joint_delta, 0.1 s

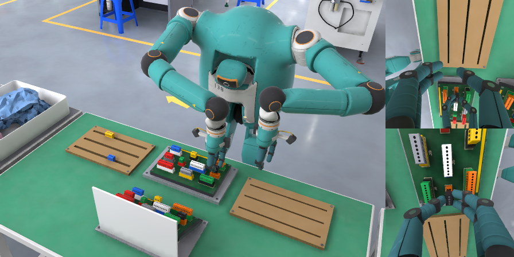R joints 97 18 -77 72 90 -85 -106, 455 78 79, -7 0 -100, -100 0 7, 10, tips 0 -15 145, 12 12 146, -12 12 147. L joints 75 66 -55 109 -90 97 57, 432 229 141, -7 1 -100, 100 -4 -7, 25, tips 0 22 145, 12 -21 146, -12 -21 147. Torso joints 468. Base. Camera 1302 400 880, -73 -35 -58, -44 90 2

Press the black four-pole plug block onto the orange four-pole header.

R497500499502497503501490t500515493i500489496m500488495 L500500500500500500500499t500500500i500500500m500500500
